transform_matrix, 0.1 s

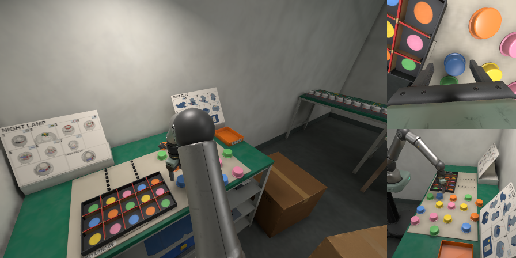R 560 -129 81, 0 0 -100, 54 -84 0, 80. Base. Camera 9 103 708, 73 -45 -52, -52 -85 0
matrix: 0.843 0.538 0.004 0.560 0.538 -0.843 0.002 -0.129 0.004 0.001 -1.000 0.081; gripper: 0.080
base: 0.000 0.000 0.000

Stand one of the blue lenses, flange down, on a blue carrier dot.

matrix: 0.768 0.640 0.003 0.550 0.640 -0.768 0.002 -0.140 0.004 0.000 -1.000 0.078
